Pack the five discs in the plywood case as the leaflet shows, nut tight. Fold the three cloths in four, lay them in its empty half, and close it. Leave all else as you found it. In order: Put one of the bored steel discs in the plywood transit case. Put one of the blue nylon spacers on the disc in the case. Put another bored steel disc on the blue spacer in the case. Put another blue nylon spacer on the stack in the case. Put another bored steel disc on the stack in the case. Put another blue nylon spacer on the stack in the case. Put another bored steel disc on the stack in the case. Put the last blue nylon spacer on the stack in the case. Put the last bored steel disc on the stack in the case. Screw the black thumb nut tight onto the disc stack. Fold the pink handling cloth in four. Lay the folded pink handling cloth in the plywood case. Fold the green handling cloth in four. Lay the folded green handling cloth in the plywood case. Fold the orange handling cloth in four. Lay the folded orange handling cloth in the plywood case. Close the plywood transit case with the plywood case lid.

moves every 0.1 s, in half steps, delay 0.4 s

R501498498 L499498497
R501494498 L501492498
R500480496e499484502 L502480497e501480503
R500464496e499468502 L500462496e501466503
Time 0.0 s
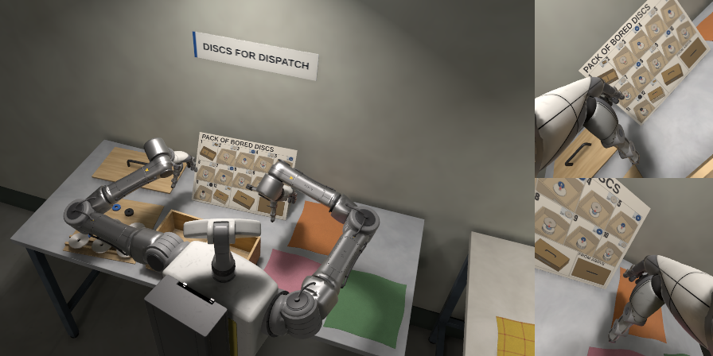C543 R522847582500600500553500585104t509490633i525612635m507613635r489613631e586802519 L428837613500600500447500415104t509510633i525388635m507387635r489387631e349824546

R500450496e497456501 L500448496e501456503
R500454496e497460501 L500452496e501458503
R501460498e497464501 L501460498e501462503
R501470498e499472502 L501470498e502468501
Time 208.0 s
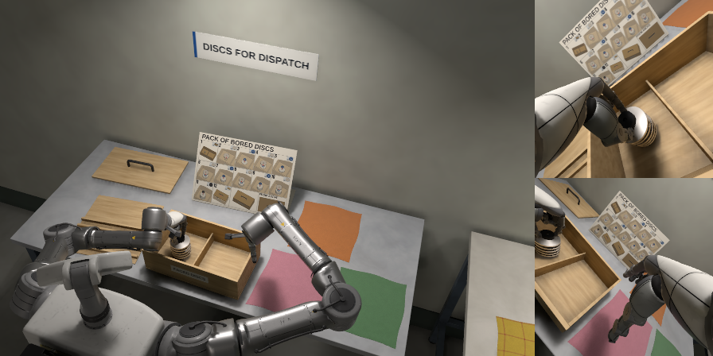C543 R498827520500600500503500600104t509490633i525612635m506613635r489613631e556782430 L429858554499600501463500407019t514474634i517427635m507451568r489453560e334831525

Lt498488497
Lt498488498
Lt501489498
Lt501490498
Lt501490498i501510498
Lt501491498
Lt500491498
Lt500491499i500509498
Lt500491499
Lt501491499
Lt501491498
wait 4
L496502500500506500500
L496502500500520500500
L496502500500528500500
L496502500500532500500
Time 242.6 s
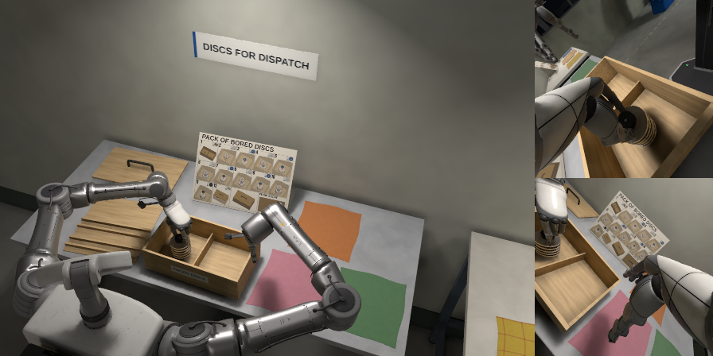C543 R498827520500600500503500600104t509490633i525612635m506613635r489613631e556782430 L429859553498600502428498569020t514475634i516427635m507451568r489454561e336796536

L499496497501584503500
L499498497501582503500
L499498497501580503500
L499496497501580503500
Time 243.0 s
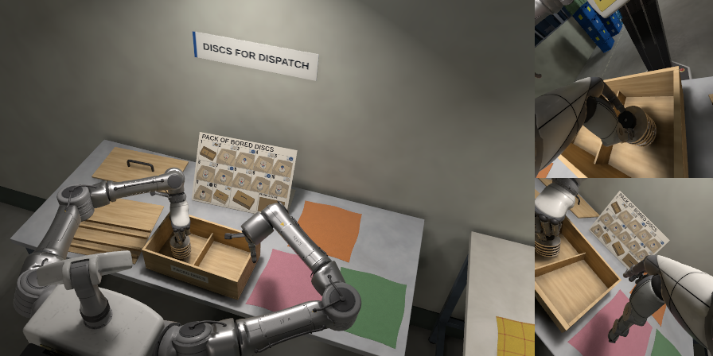C543 R498827520500600500503500600104t509490633i525612635m506613635r489613631e556782430 L429859553499600501486499599020t514475634i516427635m507451568r489454561e356798537

L499498497499580502500
L499498497501582503500
L499496497501582503500
L499496497501562503500
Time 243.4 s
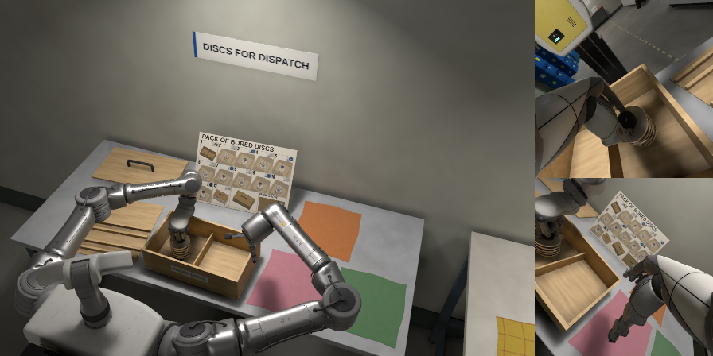C543 R498827520500600500503500600104t509490633i525612635m506613635r489613631e556782430 L429859553499600502544499590020t514475634i516427635m507451568r489454561e368798536

L499496497499530502500
hold
L499498497500502500500
hold
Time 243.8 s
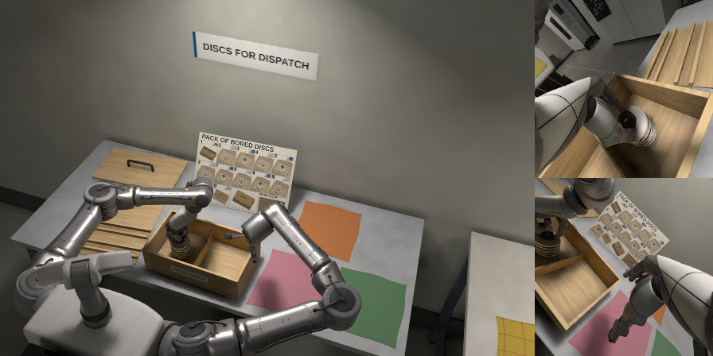C543 R498827520500600500503500600104t509490633i525612635m506613635r489613631e556782430 L429859553499600502586500552020t514475634i516427635m507451568r489454561e373792536

L497498498500500500500t500492498r500499500
Lt500496499i501504499
Lt500499500i500499500r500501500
Lt500501500r500501500
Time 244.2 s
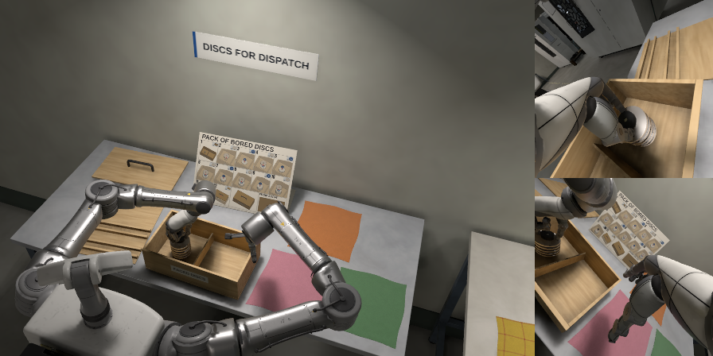C543 R498827520500600500503500600104t509490633i525612635m506613635r489613631e556782430 L429859554499600502589500545020t514475634i516426636m507451568r489454561e373792536

Li500499500
Lt500501500
Lt500501500i500499500
Lt499505500i500495500m500500501r500500501
Lt499508500i500491500m500501506r500501505
Lt498510500i500489500r500501506
Lt498510500i500489500m499500506r500501506
Li500492500m499500506r500501506
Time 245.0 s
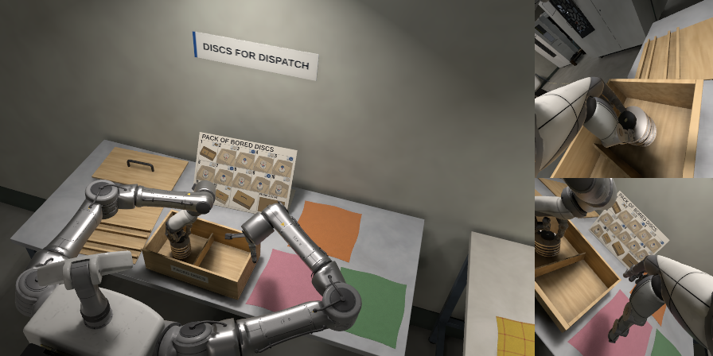C543 R498827520500600500503500600104t509490633i525612635m506613635r489613631e556782430 L428859554499600501589500545023t514477634i516424636m507451568r489454561e373792536

Lt499503500m500500506
Lm500501504
hold
Lm500500501
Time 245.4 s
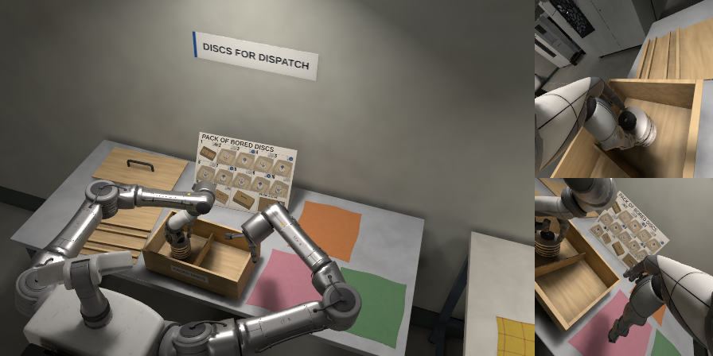C543 R498827520500600500503500600104t509490633i525612635m506613635r489613631e556782430 L428859554499600501589500545041t512489634i516410636m507452575r489456567e373792536

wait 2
L498498499500494500500
L498498499501472498500
L499498497501450498500
L498498499501438498500
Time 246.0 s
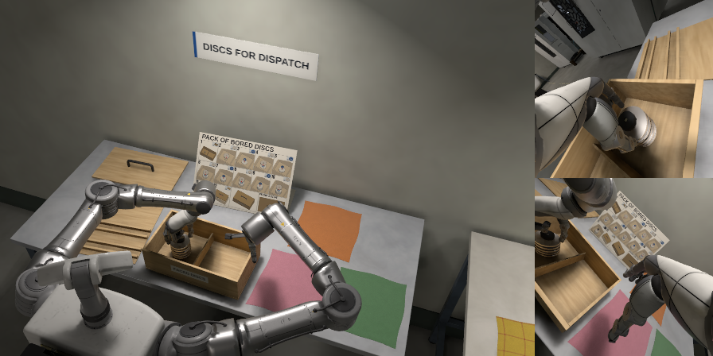C543 R498827520500600500503500600104t509490633i525612635m506613635r489613631e556782430 L428859554499600501589500545044t512491634i516408636m507453580r489456571e373792536

L497500501501436498500
L496498500501436498500
L497498498501438498500
L497498498499438497500
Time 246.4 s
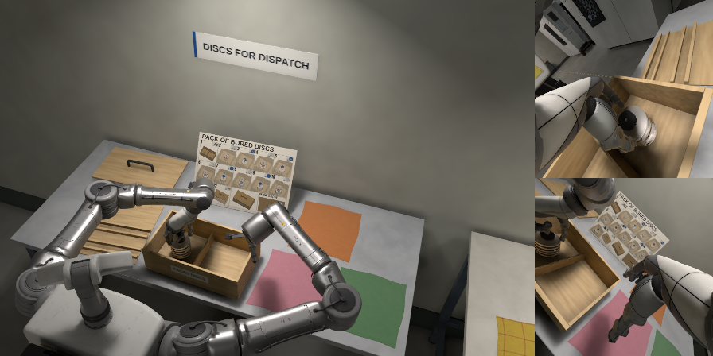C543 R498827520500600500503500600104t509490633i525612635m506613635r489613631e556782430 L429859553499600502575500566044t512491634i516408636m507453580r489456571e372793536

L497498501499438497500
L497498501501438498500
L497498498501436498500
L497498498501436498500
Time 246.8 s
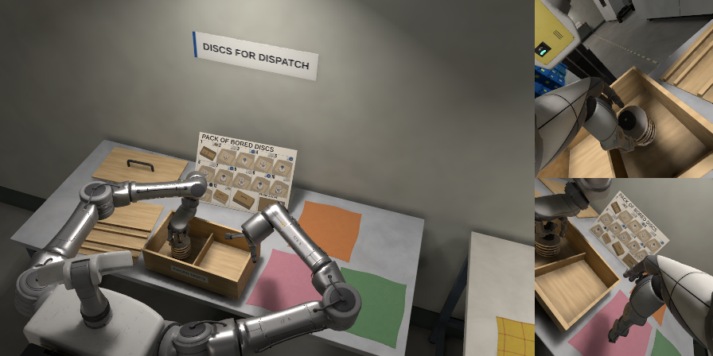C543 R498827520500600500503500600104t509490633i525612635m506613635r489613631e556782430 L429859554498600502537498593044t512491634i516408636m507453580r489456571e366795537

L497498498499438497500
L497500498499438497500
L497498498502438497500
L497498498502436497500
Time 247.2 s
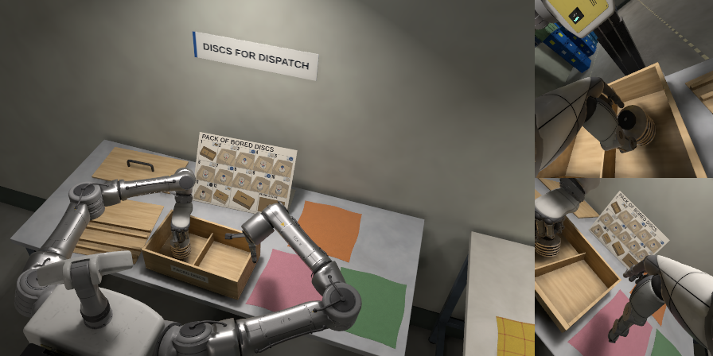C543 R498827520500600500503500600104t509490633i525612635m506613635r489613631e556782430 L429859554497600502492498600044t512491634i516408636m507453580r489456571e355796538

L498498496502436497500
L498500499501438498500
L498498499502438497500
L498500499502438497500
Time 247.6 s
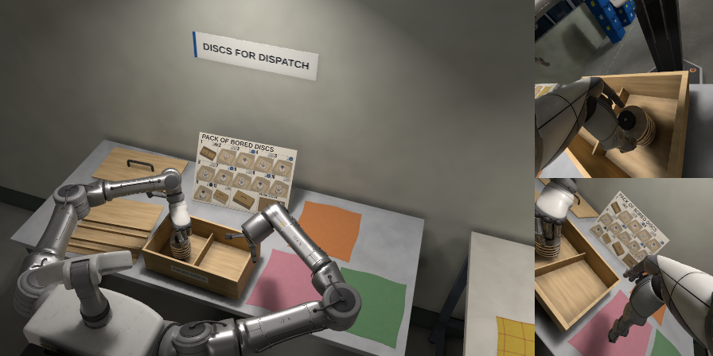C543 R498827520500600500503500600104t509490633i525612635m506613635r489613631e556782430 L429859554497600502448497585044t512491634i516408636m507453580r489456571e342797537

L498500496502438497500
L498498496502436497500
L498498496502438497500
L499498497502440497500
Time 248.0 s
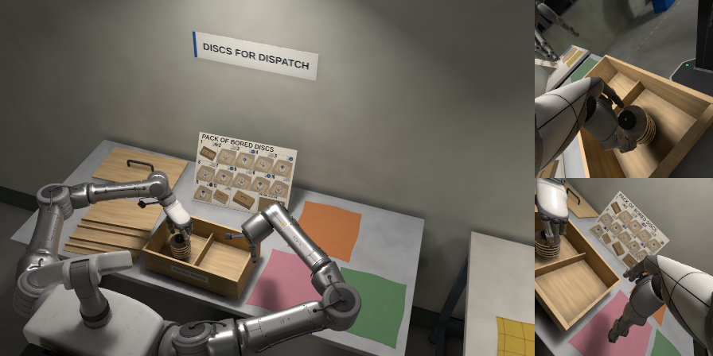C543 R498827520500600500503500600104t509490633i525612635m506613635r489613631e556782430 L429859554497600501415497553044t512491634i516408636m507453580r489456571e330796535

L500500496503440499500
L500500496503440499500
L500500496504440498500
L499498497504442498500
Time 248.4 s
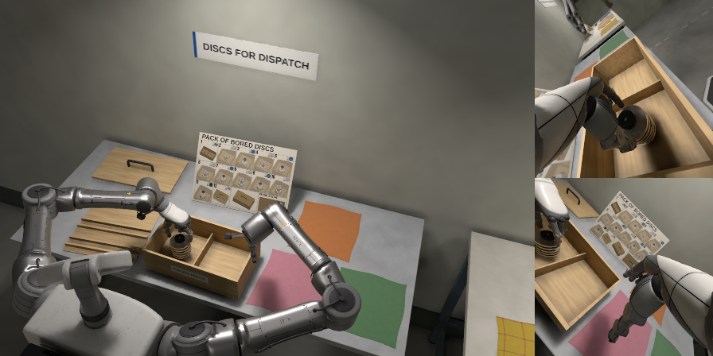C543 R498827520500600500503500600104t509490633i525612635m506613635r489613631e556782430 L428859554498600500400498509044t512491634i516408636m507453580r489456571e321794532

L499498497503462499500
hold
hold
L499500497501500498500
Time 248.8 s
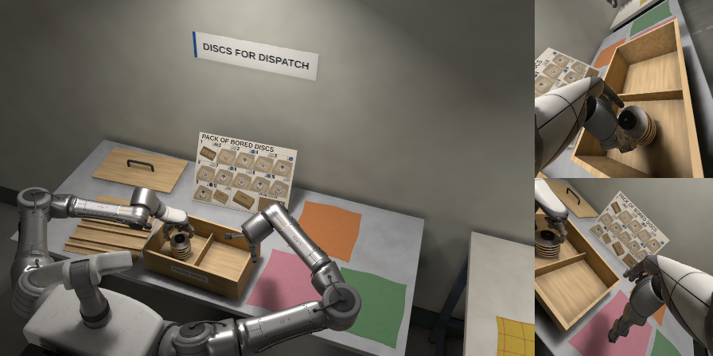C543 R498827520500600500503500600104t509490633i525612635m506613635r489613631e556782430 L429859554498600500406498466044t512491634i516408636m507453580r489456571e319800531

hold
hold
hold
L499498497i500502500
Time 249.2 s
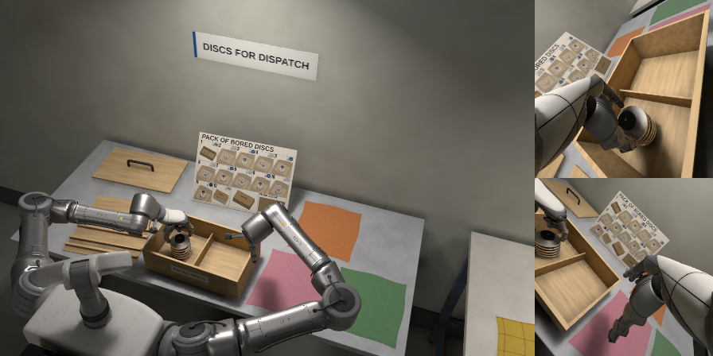C543 R498827520500600500503500600104t509490633i525612635m506613635r489613631e556782430 L429859554498600500411499455044t512491634i516408636m507453580r489456571e319801530

Lt500498500i500504500
hold
L498498499i500504500
Lt500498500i500504500
Li500505500
Li500505500
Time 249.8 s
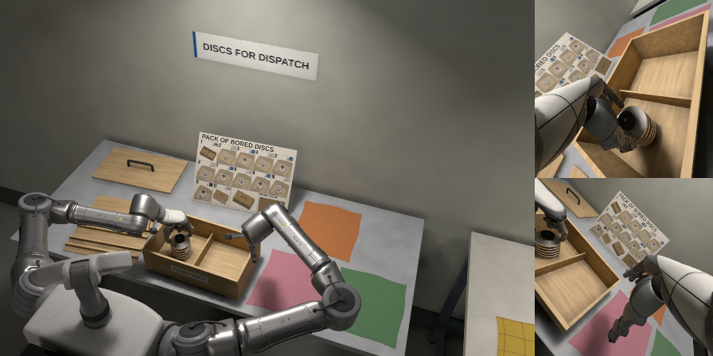C543 R498827520500600500503500600104t509490633i525612635m506613635r489613631e556782430 L429859554499600501411499455041t512489634i516411636m507453580r489456571e319802530

Lt500498500i500506500
Li500506500
Lt500498500i500506500
Lt500497500i500506500
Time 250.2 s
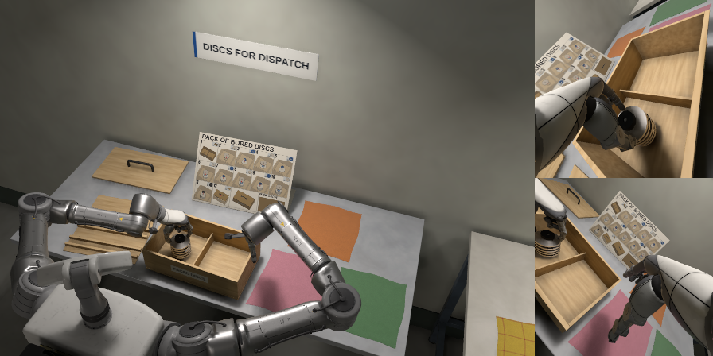C543 R498827520500600500503500600104t509490633i525612635m506613635r489613631e556782430 L429859554499600501411499455037t512488634i516417636m507453580r489456571e319802530

Lt501497500i500507500
Lt501496500i500507500
Lt501495500i500501500
Lt501494500i500501499
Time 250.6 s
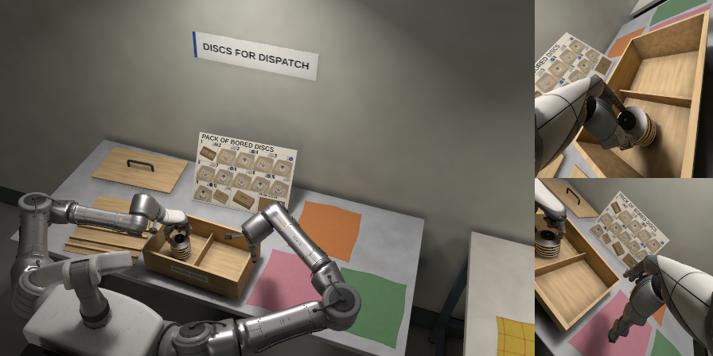C543 R498827520500600500503500600104t509490633i525612635m506613635r489613631e556782430 L429859554499600501411499455031t513486634i516424636m507453580r489456571e319802530

Lt501494500
Lt501495500
Lt501495500
Lt501495500
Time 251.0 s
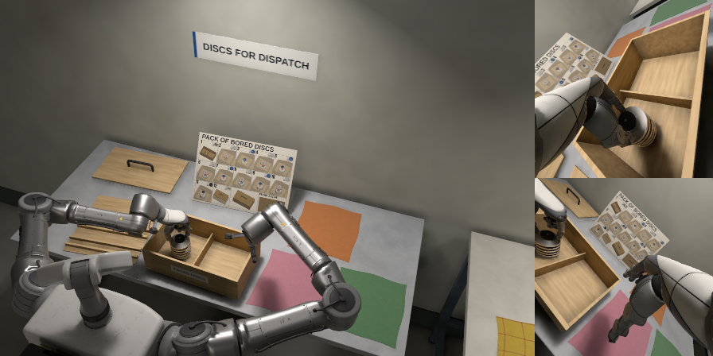C543 R498827520500600500503500600104t509490633i525612635m506613635r489613631e556782430 L429859554499600501411499455025t514480634i516425636m507453580r489456571e319802530

Lt500498499i500503499
Lt500494498i501508498m500500498r500500499
Lt500491498i501510498m500500496r500500497
Lt500492498
Lt500492499m500500497r500500497
Lt500492499m500500497r500500497
Lt500492499m500500497r500500497
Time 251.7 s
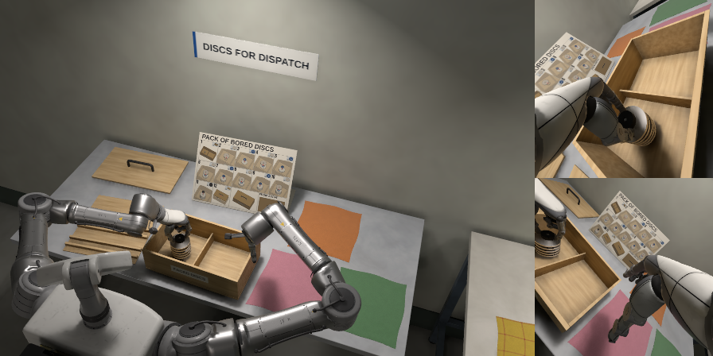C543 R498827520500600500503500600104t509490633i525612635m506613635r489613631e556782430 L429859554499600501411499455019t514475634i516425635m507453579r489456570e319802530

Lt500492498m500500497r500500497
Lt500492498m500500497r500499497
hold
Lt500492499m500500497r500499497
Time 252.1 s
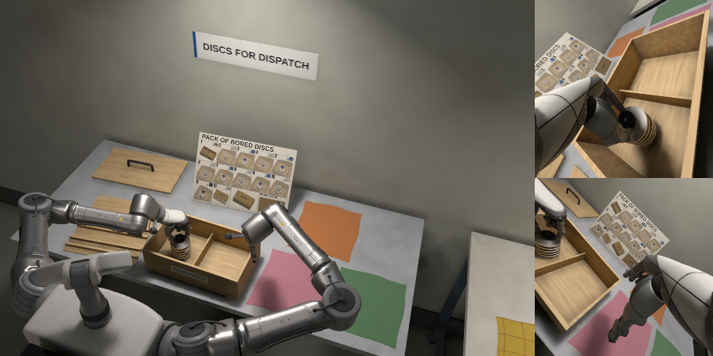C543 R498827520500600500503500600104t509490633i525612635m506613635r489613631e556782430 L429859554499600501411499455019t514474634i516426635m507453575r489456566e319802530

hold
Lt500492499m500499497r500499498
hold
hold
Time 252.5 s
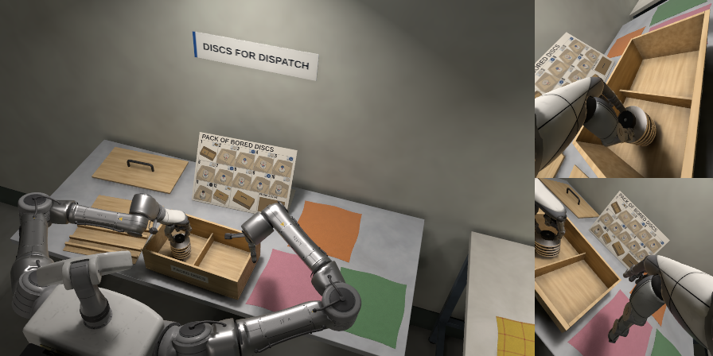C543 R498827520500600500503500600104t509490633i525612635m506613635r489613631e556782430 L429859554499600501411499455019t514474634i516426635m507453571r489455563e319802530

L498498499500508500500
L498498499499528502500
L497498498499542502500
L497498498500546500500
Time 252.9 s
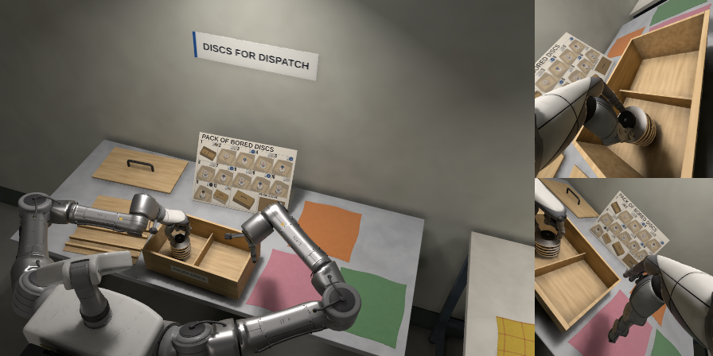C543 R498827520500600500503500600104t509490633i525612635m506613635r489613631e556782430 L429859554499600501411499455019t514474634i516426635m507452568r489454560e319802530

L498498499500548500500
L499496497500548500500
L498496499499550502500
L498498499497550501500
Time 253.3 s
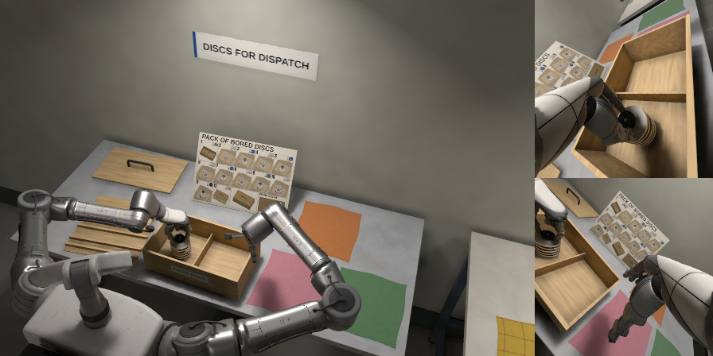C543 R498827520500600500503500600104t509490633i525612635m506613635r489613631e556782430 L429859554498600501403498475019t515474634i516425635m507452568r489454560e319796531

L498496499497550501500
L499496497500550500500
L499496497500556500500
L498496499499568502500
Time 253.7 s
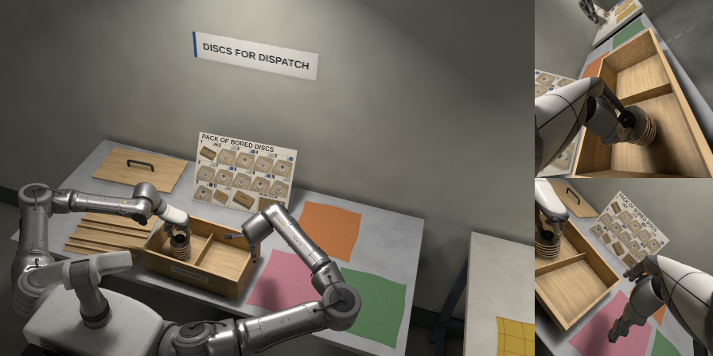C543 R498827520500600500503500600104t509490633i525612635m506613635r489613631e556782430 L429859554498600501401498510019t514474634i516425635m507452568r489454560e323792533

L498496499498578503500
L501496498498582503500
L499496497499582502500
L498496499499582502500
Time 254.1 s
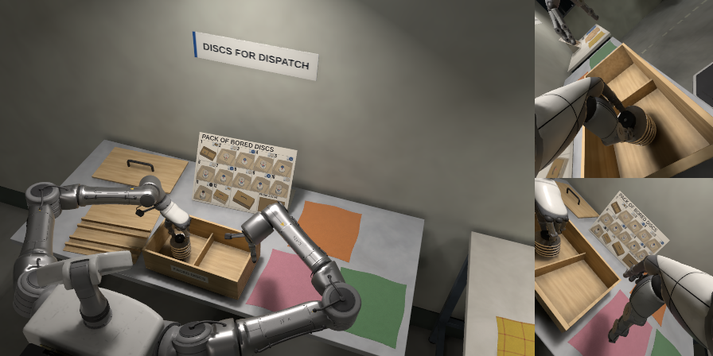C543 R498827520500600500503500600104t509490633i525612635m506613635r489613631e556782430 L429859554499600502412498548019t514474634i516425635m507452568r489454560e331795535

L498496499498582503500t500492498i502510498r499499500
L499496497500582504500t500492498
L499496497501584503500t500493498
L498496499501582503500t500492498
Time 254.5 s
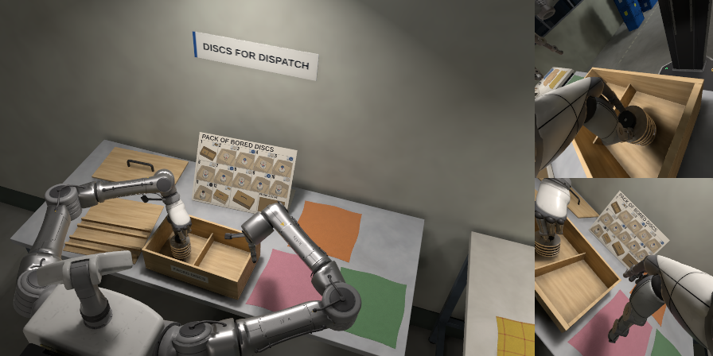C543 R498827520500600500503500600104t509490633i525612635m506613635r489613631e556782430 L429859554499600502454498589019t514474634i516425635m507452568r489454560e346798537

L498496499501580503500
L498496499501578503500
L498496499501578503500
L497496498501580503500
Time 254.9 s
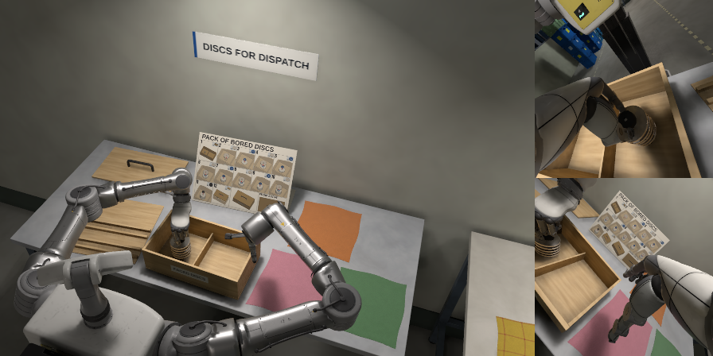C543 R498827520500600500503500600104t509490633i525612635m506613635r489613631e556782430 L429859554500600501512499599019t514474634i517426636m507452568r488453560e362799537

L498496496502580504500
L498496499501572503500
L498496499501542503500
L497496498502514501500
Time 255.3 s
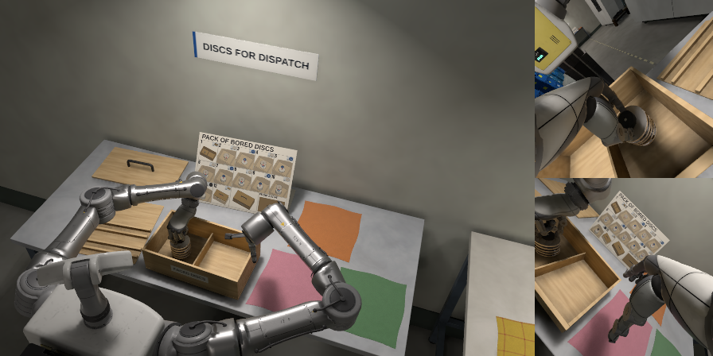C543 R498827520500600500503500600104t509490633i525612635m506613635r489613631e556782430 L429859554500600501564499577019t515474634i517426636m507452568r488453560e371796536

hold
hold
L497498498t500495499i500506499
Lt500499500i500501500
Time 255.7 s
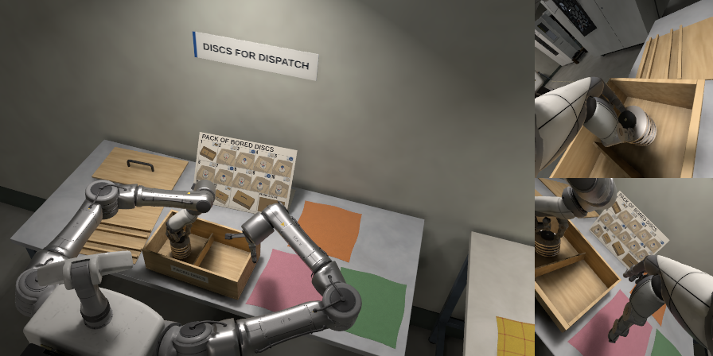C543 R498827520500600500503500600104t509490633i525612635m506613635r489613631e556782430 L429859554499600501589500546019t514474634i517426636m507452568r488453560e373792536

Lt500501500i500499500
hold
Lt500501500i500499500
Li500499500
Lt499504500i500496500
Lt499507500i500492500m500501504r500502504
Lt498509500i500490500m500501506r501503507
Lt498510500i500489500m500500506r501503507
Lt499508500i500492500m500500507r500501506
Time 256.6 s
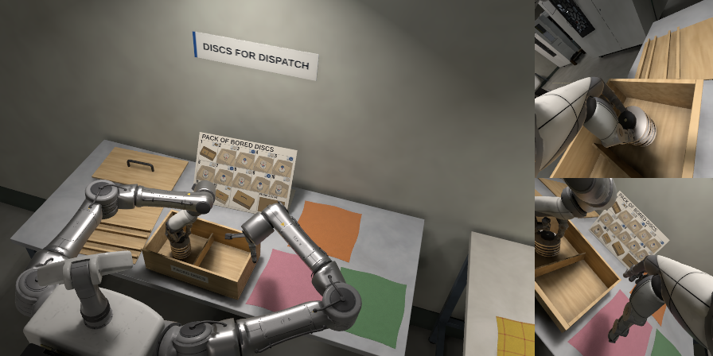C543 R498827520500600500503500600104t509490633i525612635m506613635r489613631e556782430 L429859554499600502589500546023t514477634i516424636m507452568r488453560e373792536

Lt499504500m500500506r500500504
hold
hold
Lm500500501r500500501
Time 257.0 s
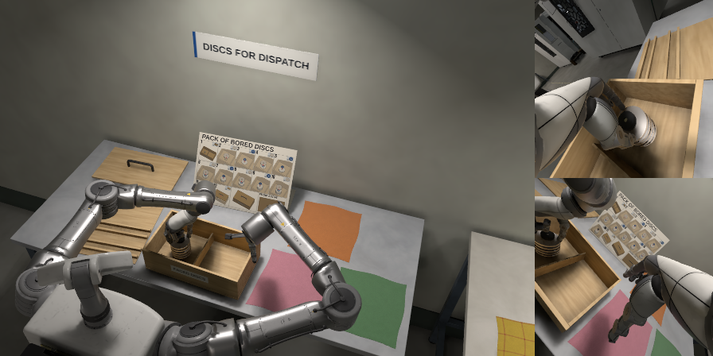C543 R498827520500600500503500600104t509490633i525612635m506613635r489613631e556782430 L428859554499600502589500546040t512488634i516411636m507452574r489457567e373792536

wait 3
L498498499500492500500
L498498499501470498500
L498498499501448498500
L498498499501438498500
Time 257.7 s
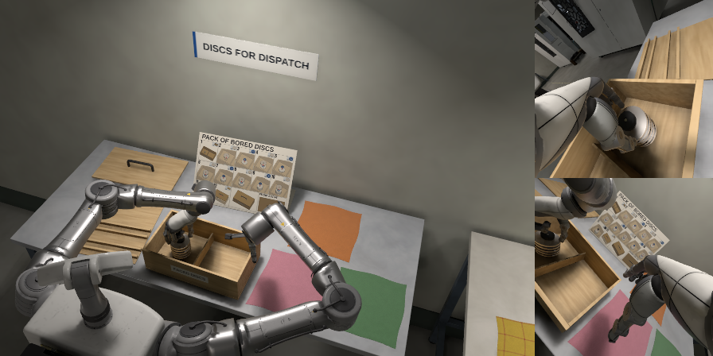C543 R498827520500600500503500600104t509490633i525612635m506613635r489613631e556782430 L428859554499600502589500546043t512490634i516409636m507453580r489456571e373792536

L497500498501436498500
L497498498499436497500
L498498499499438497500
L498498499500438500500
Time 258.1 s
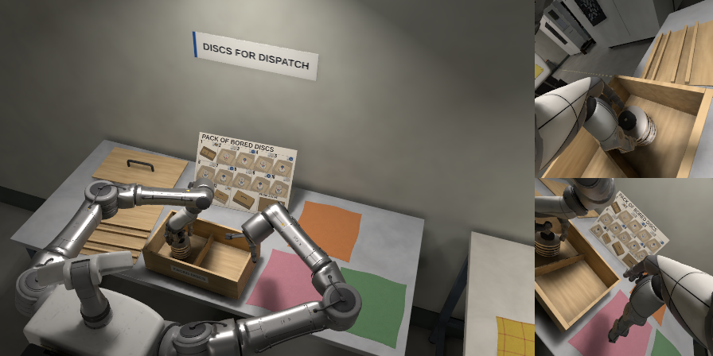C543 R498827520500600500503500600104t509490633i525612635m506613635r489613631e556782430 L429859554499600502574500567043t512490634i516409636m507453580r489456571e372793536

L497498498501438498500
L496498500501438498500
L496498500499438497500
L497498498499436497500
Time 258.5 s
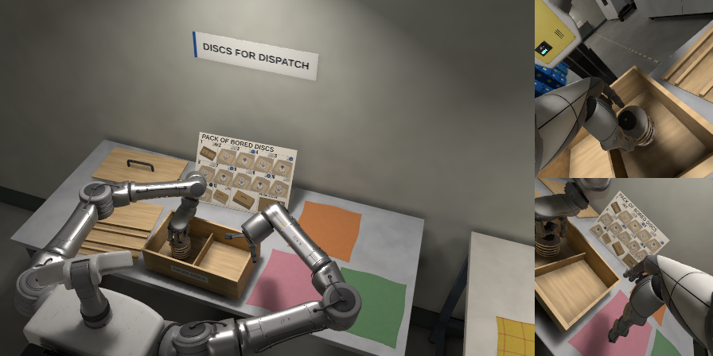C543 R498827520500600500503500600104t509490633i525612635m506613635r489613631e556782430 L429859554499600502536499593043t512490634i516409636m507453580r489456571e366795537

L498498499502436497500
L498500499502438497500
L497498498502438497500
L497498498501436498500
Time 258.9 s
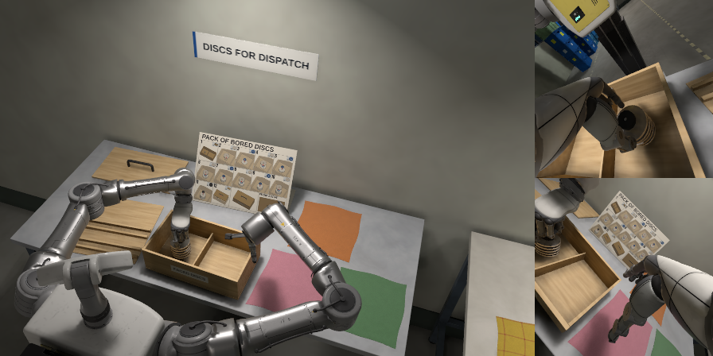C543 R498827520500600500503500600104t509490633i525612635m506613635r489613631e556782430 L429859554498600502490498600043t512490634i516409636m507453580r489456571e355796538

L497498498501436498500
L497500498502438497500
L498498499500516500500
hold
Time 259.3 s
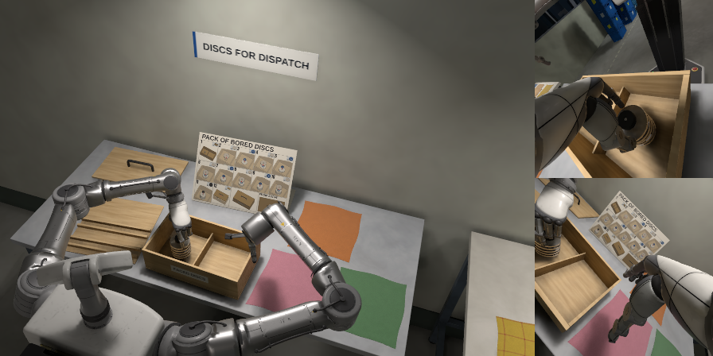C543 R498827520500600500503500600104t509490633i525612635m506613635r489613631e556782430 L429859554497600502447497585043t512490634i516409636m507453580r489456571e342797537

hold
hold
hold
L498496496501504498500t499504500i500495500
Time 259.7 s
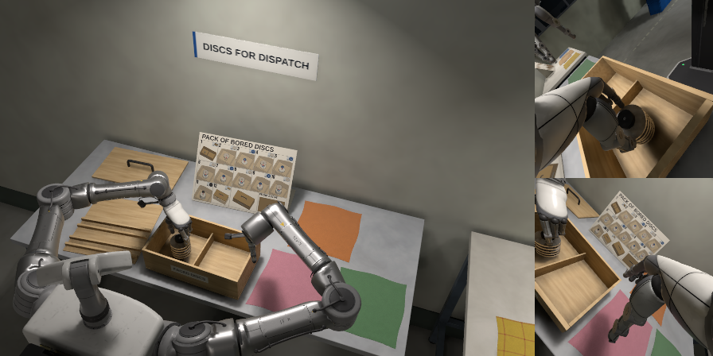C543 R498827520500600500503500600104t509490633i525612635m507613635r489613631e556782430 L429859554497600501436497577043t512490634i516409636m507453580r489456571e340797536

L499498497500508500500t499508500i500492500
L498500499500508500500t498510500i500489500
L498498499500508500500t498511500i500489500
L498498499500508500500t499509499i500491499
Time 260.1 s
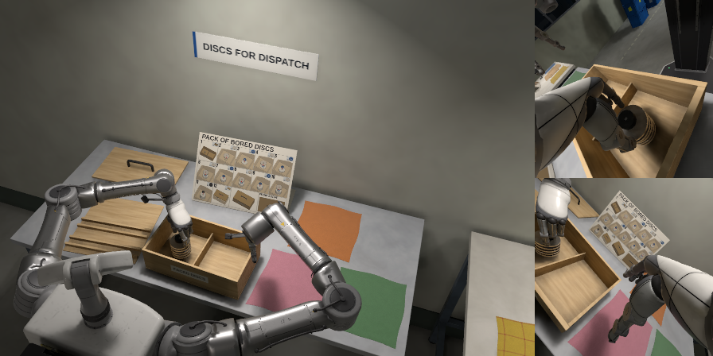C543 R498827520500600500503500600104t509490633i525612635m506613635r489613631e556782430 L429859554497600502438497578044t512490634i516408636m507453580r489456571e340797536

L499498497500508500500
L499498497500508500500
L498498499500510500500t500501500i500497499
L498498499500508500500
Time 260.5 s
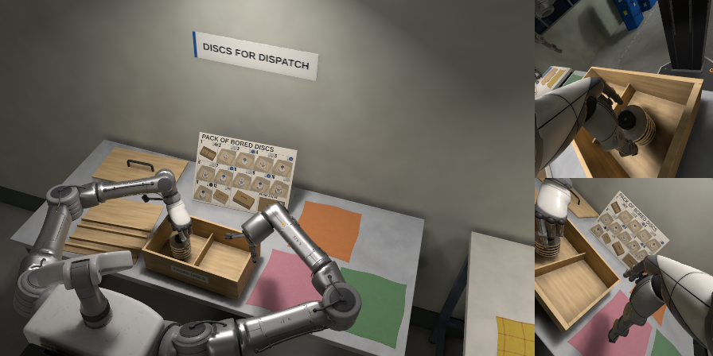C543 R498827520500600500503500600104t509490633i525612635m506613635r489613631e556782430 L429859554497600502443497582064t510503634i516393636m507453580r489456571e342798537

L499498497500504500500
hold
L497498498
hold
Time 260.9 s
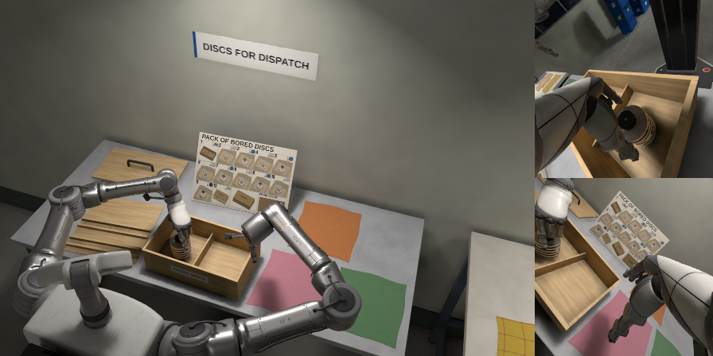C543 R498827520500600500503500600104t509490633i525612635m506613635r489613631e556782430 L429859554497600502448497585066t509507633i516396636m507453580r489456571e344798537

hold
L499498497
hold
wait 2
L498498499500488500500
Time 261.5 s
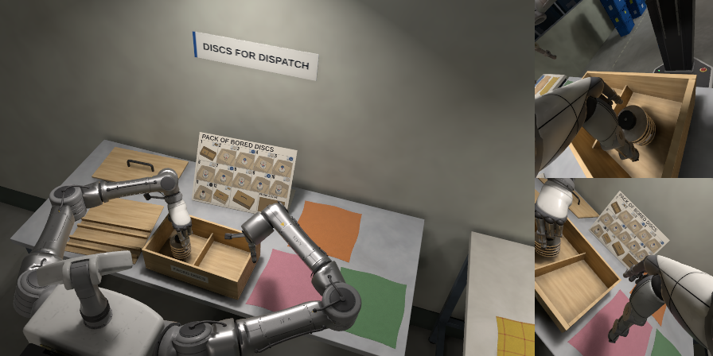C543 R498827520500600500503500600104t509490633i525612635m506613635r489613631e556782430 L429859554497600502449497586066t509507634i516395636m507453580r489456571e344798537

L498500499500466500500
L497500498501452498500
L494498499501446498500
L497498498501446498500
L498498499501446498500
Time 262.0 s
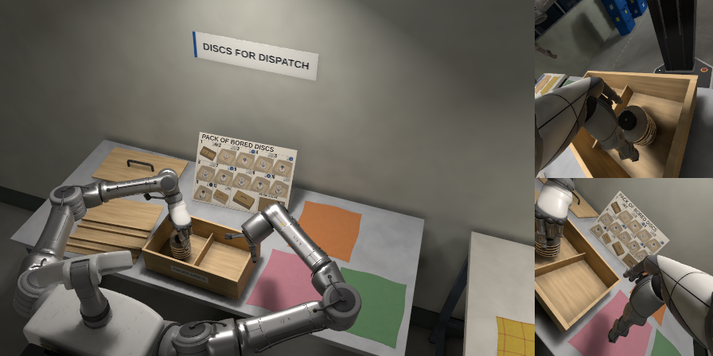C543 R498827520500600500503500600104t509490633i525612635m506613635r489613631e556782430 L429859554497600501443497582066t509507634i516395636m507453580r489456571e341798537

L498498499501444498500
L497500498501444498500
L498500496502446497500
L498500496502446497500
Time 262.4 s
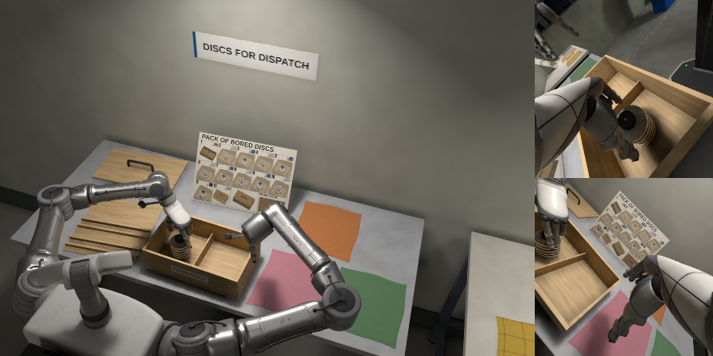C543 R498827520500600500503500600104t509490633i525612635m506613635r489613631e556782430 L429859554496600501416496555066t509507634i516395636m507453580r489456571e331797535

L498498496501446498500
L498498499503446499500
L499500497503448499500
L499500497501446498500
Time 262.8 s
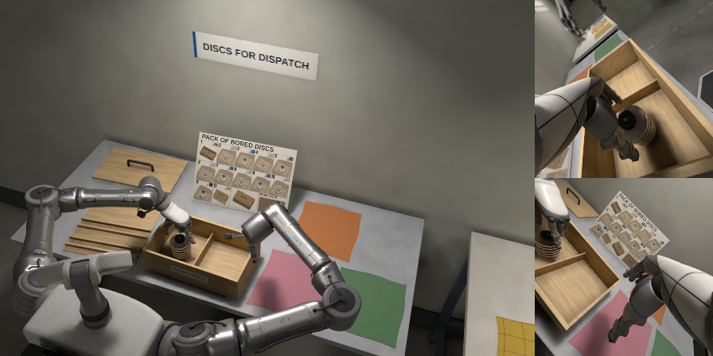C543 R498827520500600500503500600104t509490633i525612635m506613635r489613631e556782430 L429859554497600500402497518066t509507634i516395636m507453580r489456571e323796533

L499498497501446498500
L498498499503456499500
L498500499503476499500
hold
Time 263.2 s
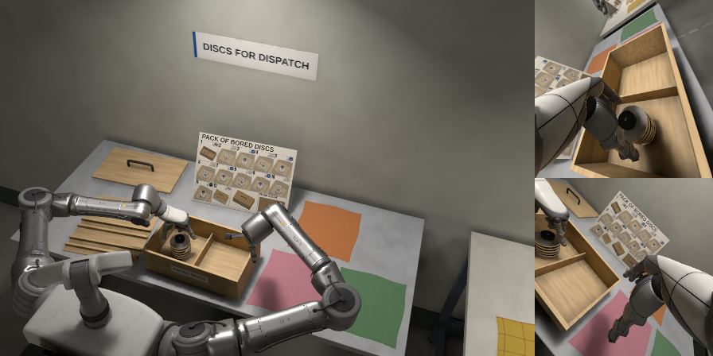C543 R498827520500600500503500600104t509490633i525612635m506613635r489613631e556782430 L429859554497600499402497479066t509507634i516395636m507453580r489456571e319799531

hold
hold
hold
hold
